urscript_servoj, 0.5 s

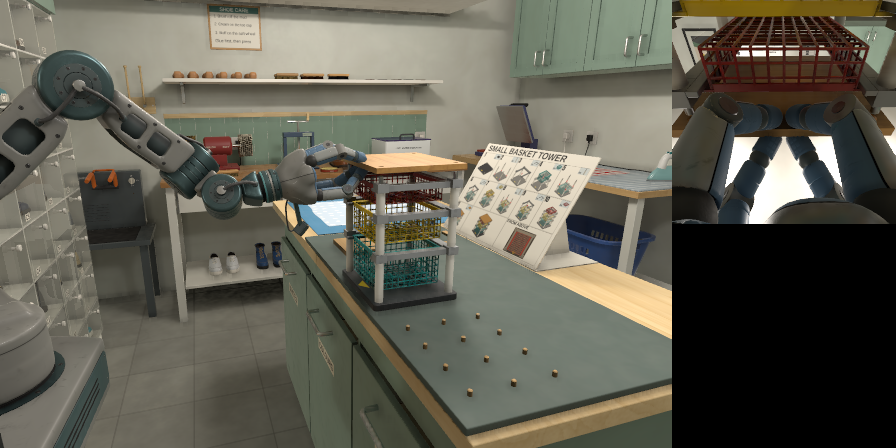R joints -36 101 39 101 36 -56 -17, 343 -534 278, 9 -98 18, 69 19 69, 13, tips 0 -15 155, 16 0 156, 0 16 156, -16 0 156. Torso joints 588. Base. Camera -477 -302 391, 94 -22 -26, -23 -97 -1
servoj([-0.6347, 1.7712, 0.6871, 1.7659, 0.6330, -0.9765, -0.3040])
rq_move(235)
set_thumb([0.000, -0.015, 0.155])
set_index([0.016, 0.000, 0.156])
set_middle([0.000, 0.016, 0.156])
set_ring([-0.016, 0.000, 0.156])
set_torso([0.588])
set_base([0.000, 0.000, 0.0000])

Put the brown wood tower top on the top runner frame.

servoj([-0.6420, 1.7710, 0.7269, 1.7499, 0.6730, -0.9973, -0.2648])
rq_move(255)
set_thumb([0.000, 0.004, 0.144])
set_index([-0.018, 0.000, 0.132])
set_middle([0.000, -0.016, 0.132])
set_ring([0.018, 0.000, 0.131])
set_base([0.000, 0.000, 0.0001])
